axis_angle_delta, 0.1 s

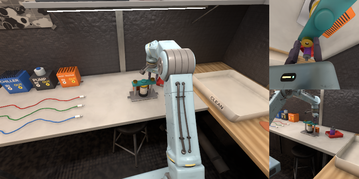R 642 -77 986, 0 1 -100, 67 74 1, 38. Base. Head -12 40. Camera 23 166 1426, 75 -16 -64, -21 -98 0

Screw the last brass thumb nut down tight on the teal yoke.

position: -0.7 0.5 0.0; rotation: 0.00 0.00 1.00 27.5
base: 0.0 0.0 0.0
head: -0.1 0.0
